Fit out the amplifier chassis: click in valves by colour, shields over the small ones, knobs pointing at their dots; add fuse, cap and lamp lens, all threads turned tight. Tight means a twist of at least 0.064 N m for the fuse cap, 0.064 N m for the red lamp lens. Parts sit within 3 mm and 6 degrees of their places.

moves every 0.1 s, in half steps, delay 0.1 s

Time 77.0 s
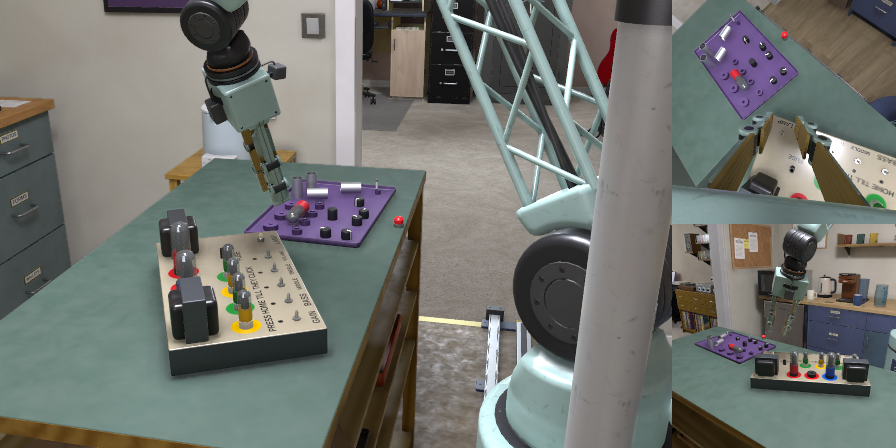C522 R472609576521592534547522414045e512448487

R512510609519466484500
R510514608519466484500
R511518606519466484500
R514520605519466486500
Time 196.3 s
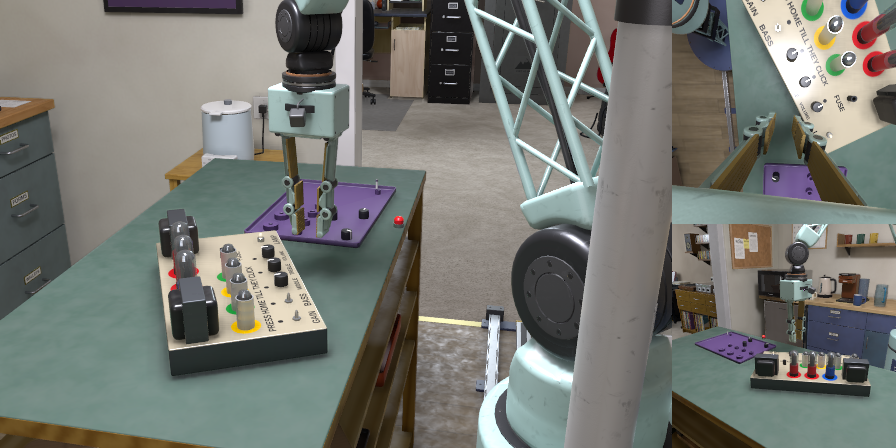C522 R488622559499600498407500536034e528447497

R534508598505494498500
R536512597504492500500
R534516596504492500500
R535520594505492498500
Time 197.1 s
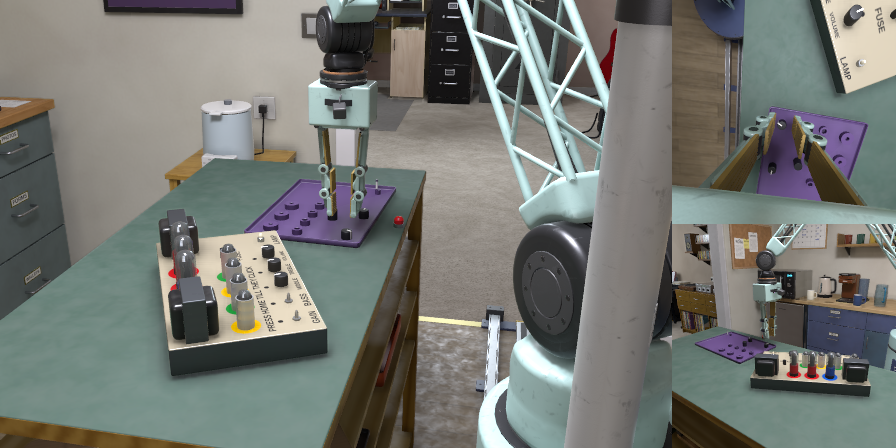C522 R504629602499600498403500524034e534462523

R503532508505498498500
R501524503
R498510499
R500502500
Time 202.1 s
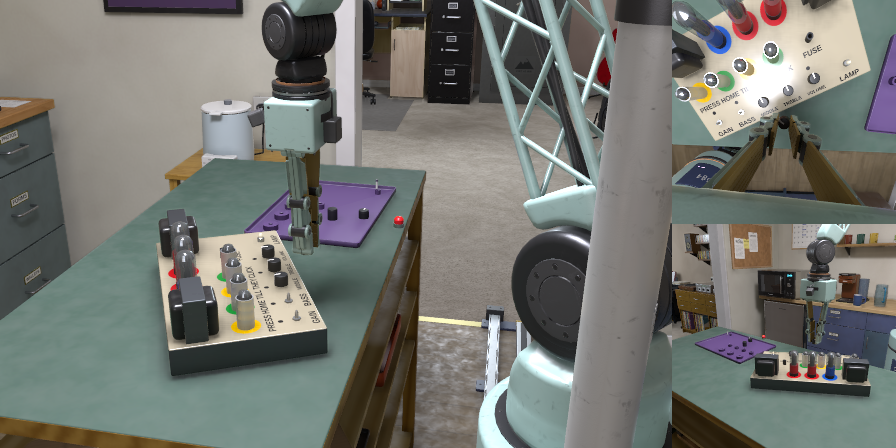C522 R487620535501600501534498594021e528440480

R484504439497538503500
R484504439497536503500
R485508442497534501500
R487510452496530500500
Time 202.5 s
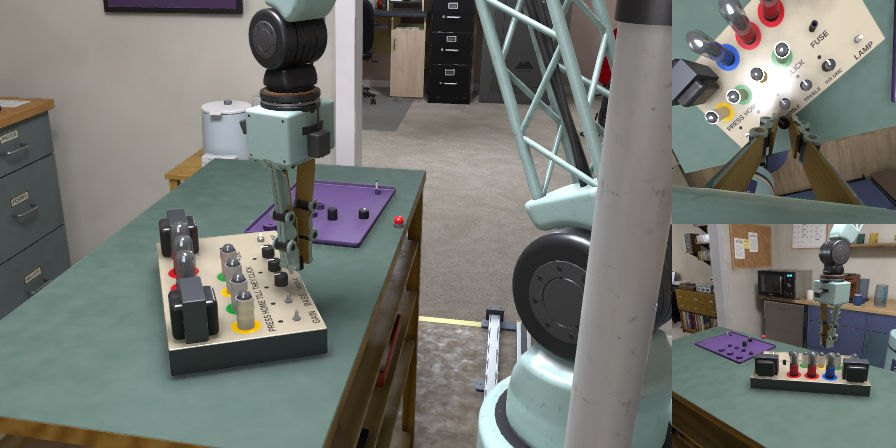C522 R483621522501600501560498580021e526438473

R492512467496522500500
R495514481497512501500
R497516490
R500510496
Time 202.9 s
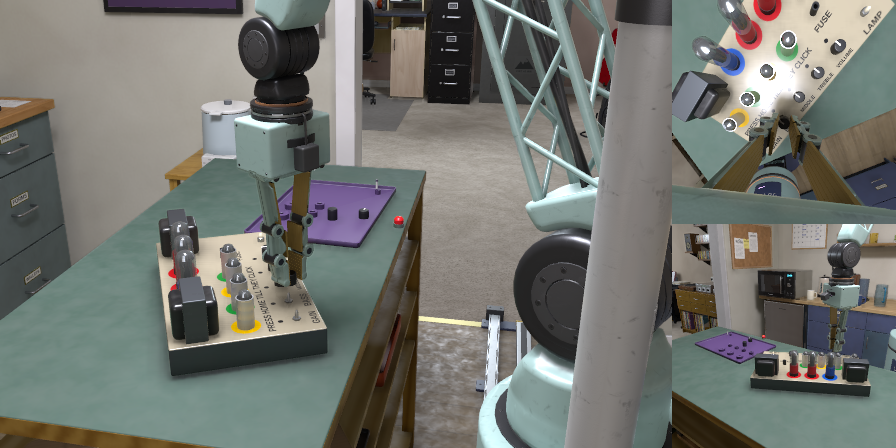C522 R481623514501600501572499569021e524438471

hold
hold
hold
hold
R499506502
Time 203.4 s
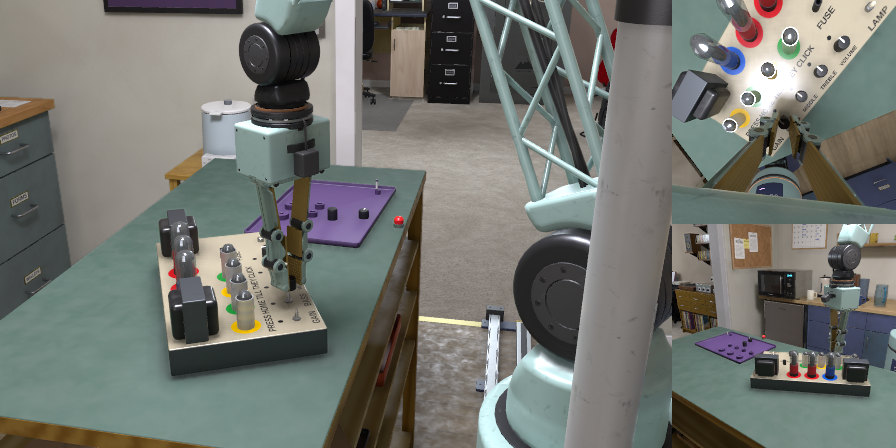C522 R481625513501600500573500569021e523439471

R499510502
R498512499
R501512498
R500514500
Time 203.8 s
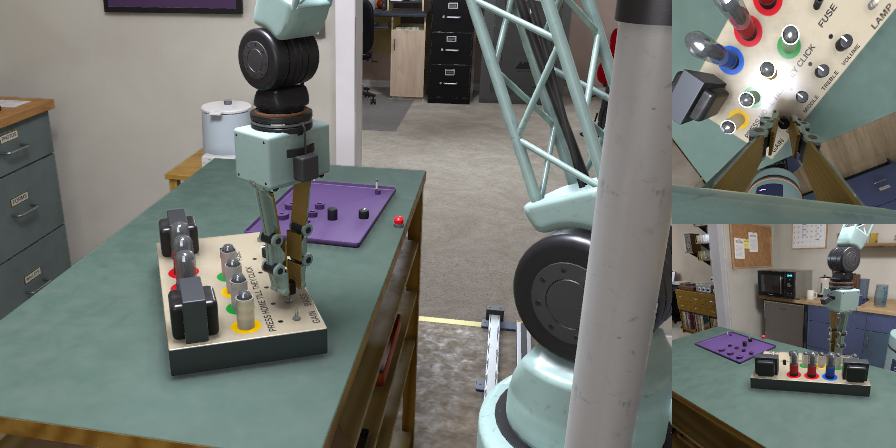C522 R481627513501600500573499569021e522440473

R499516502
R500516500
R500514500
R500512500
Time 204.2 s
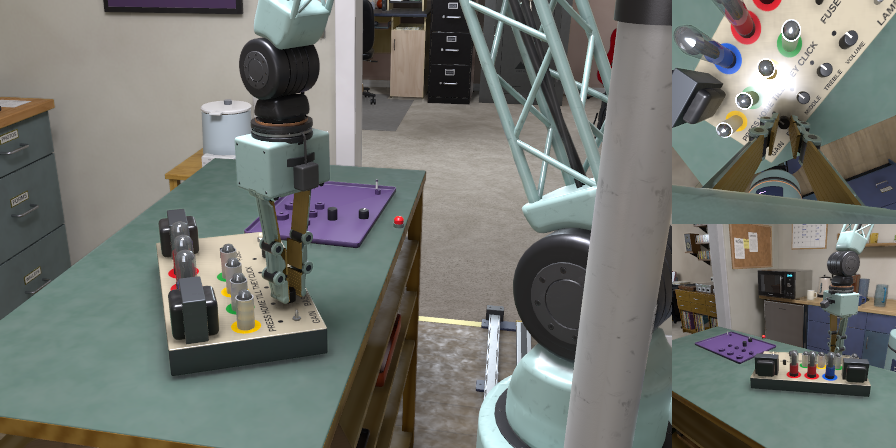C522 R481630513501600500573500569021e519441475

R500516500
R500518500
hold
hold
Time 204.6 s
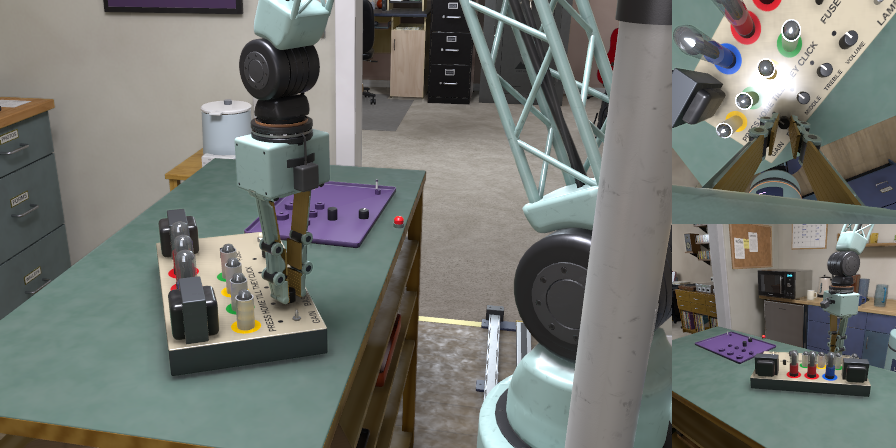C522 R481630513500600500573500569021e519441475

R500508500
R500502500500500500510
R500500500
hold
hold
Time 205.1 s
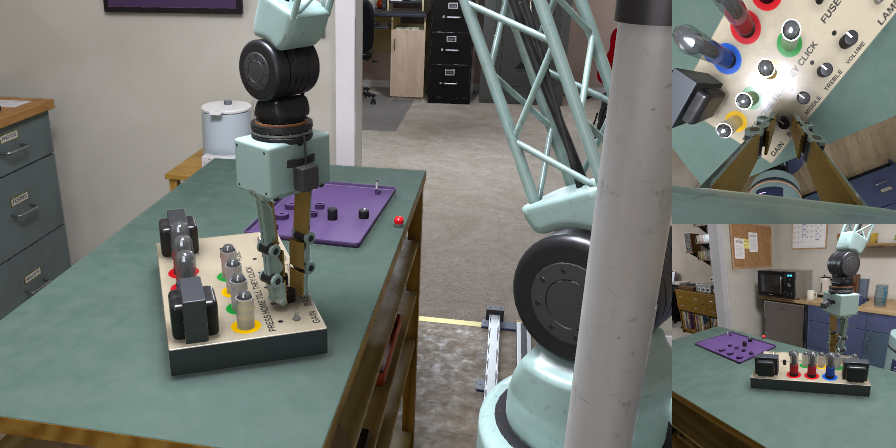C522 R481630513501600500573500569031e519441475

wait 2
R500486500
R501472503
R506460513500498500500
R508460529
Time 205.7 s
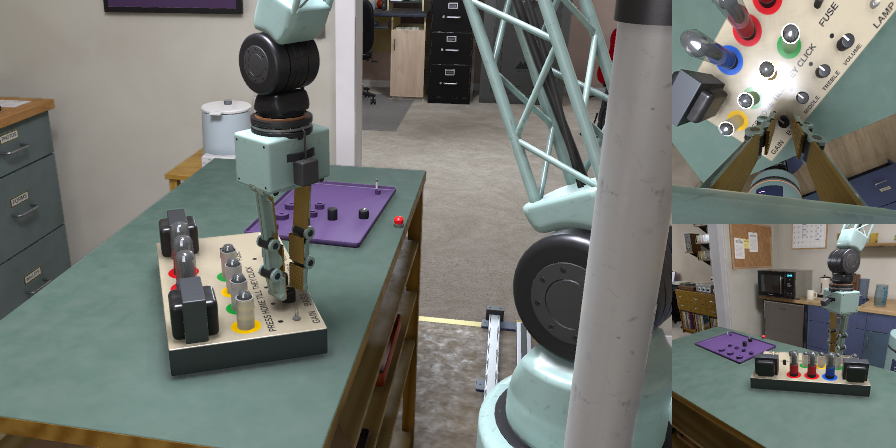C522 R481627514500600500573499569031e521440473

R516468556498496499500
R523478583498494499506
R527488599500492500500
R529494600503492499500
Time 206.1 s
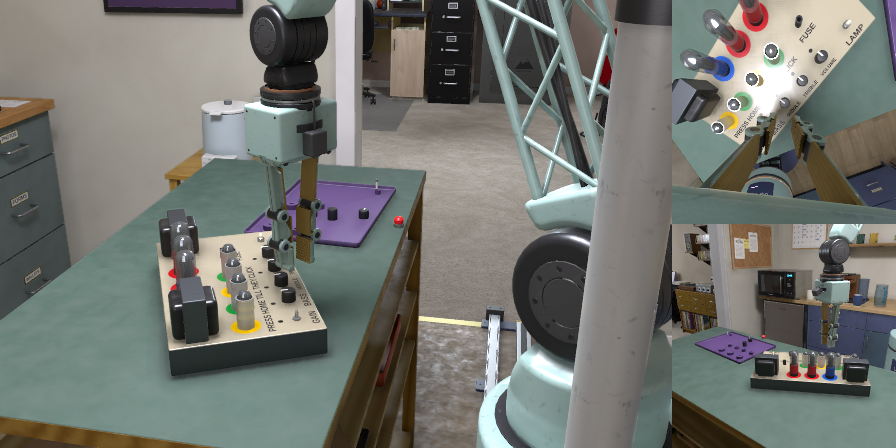C522 R484620525500600499570501571031e528438475

R529498600503494499500
R528498602503494497500
R528498602503494497500
R527502599505492498500
